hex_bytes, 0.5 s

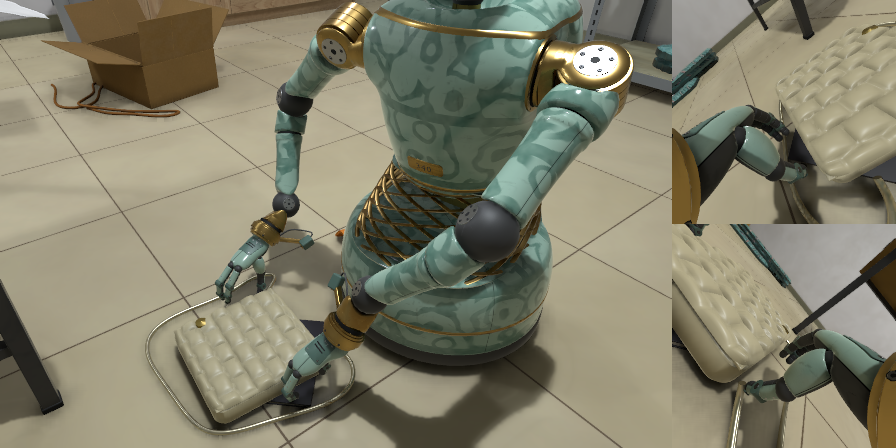R -193 688 742, -22 95 -23, -63 -32 -71, 56, tips 33 4 103, 18 73 106, 3 73 105. L -46 679 526, -7 98 20, 79 -6 60, 47, tips 12 -9 105, 18 -69 105, 3 -69 105. Camera 728, 0 57 82, 100 0 0

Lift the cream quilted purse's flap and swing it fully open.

87F8247E878D86384B4DE80080080080080080080080080089A81B8348037FF7D46A6800800800800800800800800800
